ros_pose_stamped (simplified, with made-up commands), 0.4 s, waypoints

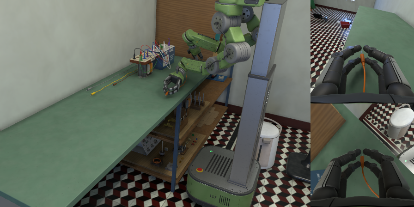R 377 -284 113, -8 -66 -75, -76 52 -39, 3, tips 18 -10 146, 18 10 146, -18 11 147, -18 -11 147. L 358 256 56, 2 92 -38, 99 4 14, 3, tips 18 9 147, 18 -10 147, -18 -10 147, -18 14 148. Base. Camera -301 1691 742, 41 -80 -44, -88 -47 3
right_pose: {position: {x: 0.3768, y: -0.2843, z: 0.1125}, orientation: {x: 0.379, y: -0.854, z: 0.307, w: 0.181}}
right_gripper: {position: 0.0032}
right_thumb: {thumb_x: 0.0184, thumb_y: -0.0095, thumb_z: 0.1465}
right_index: {index_x: 0.0184, index_y: 0.0096, index_z: 0.1464}
right_middle: {middle_x: -0.0184, middle_y: 0.0111, middle_z: 0.1470}
right_ring: {ring_x: -0.0184, ring_y: -0.0110, ring_z: 0.1469}
left_pose: {position: {x: 0.3578, y: 0.2562, z: 0.0565}, orientation: {x: -0.548, y: -0.624, z: -0.426, w: 0.357}}
left_gripper: {position: 0.0029}
left_thumb: {thumb_x: 0.0183, thumb_y: 0.0094, thumb_z: 0.1469}
left_index: {index_x: 0.0184, index_y: -0.0095, index_z: 0.1470}
left_middle: {middle_x: -0.0184, middle_y: -0.0096, middle_z: 0.1472}
left_ring: {ring_x: -0.0184, ring_y: 0.0142, ring_z: 0.1478}
base: {forward: 0.0000, left: 0.0000, turn_left: 0.000}

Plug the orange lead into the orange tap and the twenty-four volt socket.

right_pose: {position: {x: 0.4021, y: -0.2845, z: 0.1314}, orientation: {x: 0.353, y: -0.874, z: 0.307, w: 0.131}}
right_gripper: {position: 0.0034}
right_thumb: {thumb_x: 0.0184, thumb_y: -0.0099, thumb_z: 0.1465}
right_index: {index_x: 0.0184, index_y: 0.0098, index_z: 0.1464}
right_middle: {middle_x: -0.0184, middle_y: -0.0099, middle_z: 0.1371}
right_ring: {ring_x: -0.0184, ring_y: 0.0100, ring_z: 0.1369}
left_pose: {position: {x: 0.3708, y: 0.2460, z: 0.0757}, orientation: {x: -0.501, y: -0.702, z: -0.422, w: 0.278}}
left_gripper: {position: 0.0028}
left_index: {index_x: 0.0184, index_y: -0.0097, index_z: 0.1469}
left_middle: {middle_x: -0.0184, middle_y: -0.0006, middle_z: 0.1422}
left_ring: {ring_x: -0.0184, ring_y: 0.0030, ring_z: 0.1437}
base: {forward: -0.0001, left: 0.0000, turn_left: 0.000}
